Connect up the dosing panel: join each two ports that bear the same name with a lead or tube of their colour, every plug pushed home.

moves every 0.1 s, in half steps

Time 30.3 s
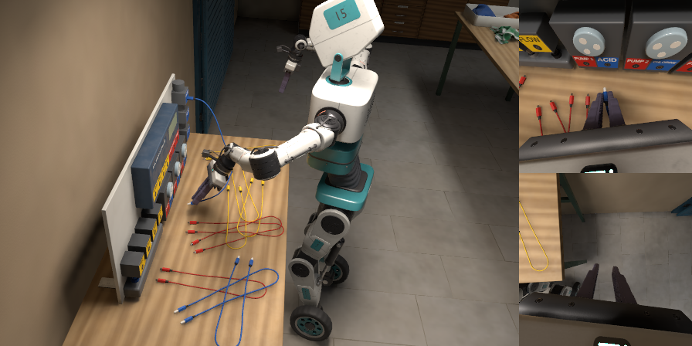C536 R553771799476597506526500597032e643712795 L461800608441581494489499599012e524711552

L489492494496538537500e558532452
L473492497498526531500
L457494503501518522500
L452498505
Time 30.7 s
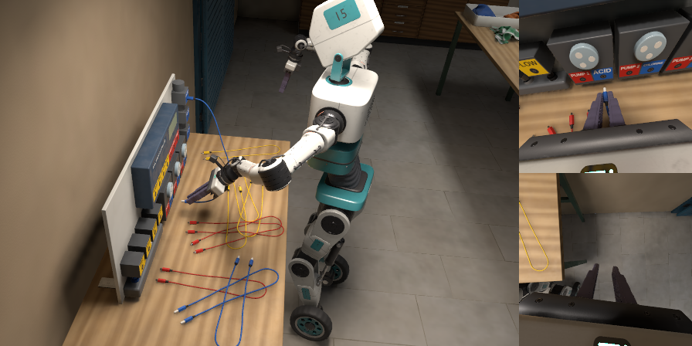C536 R553771799476597506526500597032e644712795 L455799608426567506507500600012e532716545

L457500503
L472500503499500502500
L487498502
hold
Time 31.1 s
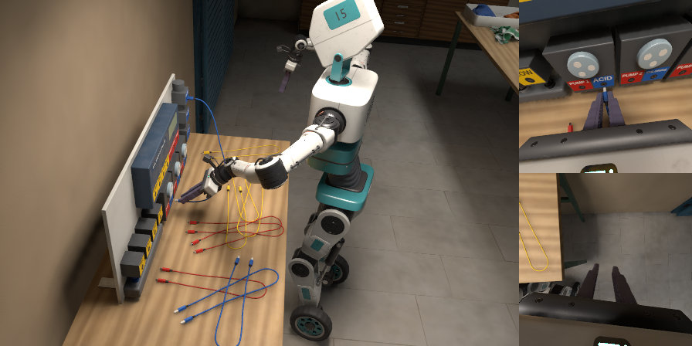C536 R552771799476597506526500597032e643712795 L450799609426567506508500600012e530716547

hold
hold
hold
L492502499
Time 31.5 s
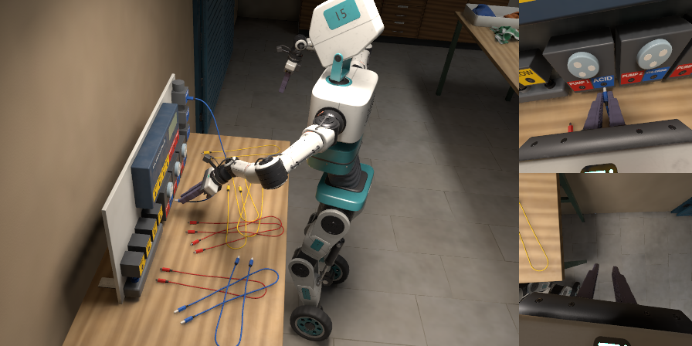C536 R553771799476597506526500597032e643712795 L449799609426567506508500600012e530716547

L484502499
L481502500
L483500501
L485500501
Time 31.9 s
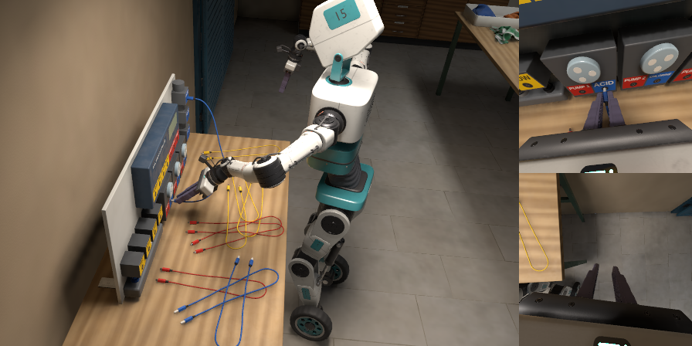C536 R553771799476597506526500597032e643712795 L445799609426567506508500600012e528716548

L487500502
L487500500
L489500501
hold
hold
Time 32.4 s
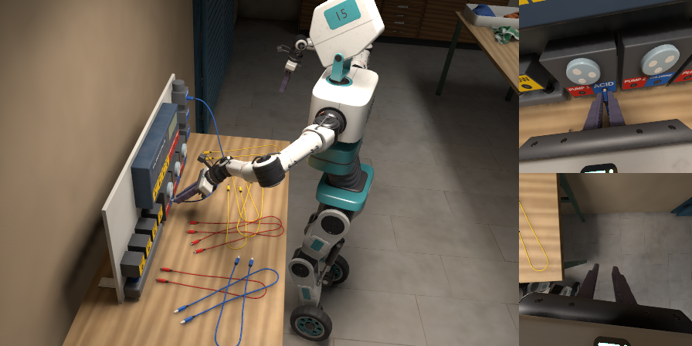C536 R553771799476597506526500597032e643712795 L445799609426567506508500600012e527716549

L483498501
L475496500501500504500
L468494500500500506500
L460490499499500510500
